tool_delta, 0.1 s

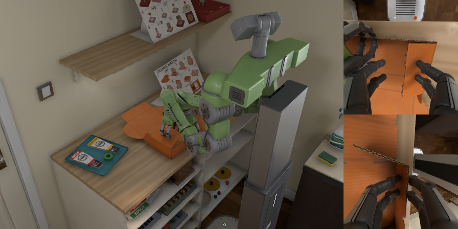R 123 1310 1600, 26 94 -23, 73 -35 -59, 0, tips 19 -6 145, 18 7 146, -18 5 146, -18 -8 146. L -3 1241 1558, 7 99 8, -63 10 -77, 65, tips 19 40 147, 18 -41 146, -18 -41 146, -18 42 146. Base. Camera 1357, 0 58 81, 100 0 0

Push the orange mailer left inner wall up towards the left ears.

R499500500499501499501t500520489i499464474m499465474r499533479 L499522464501500500499t499499500i500500500m500499500r500498501 B500500500
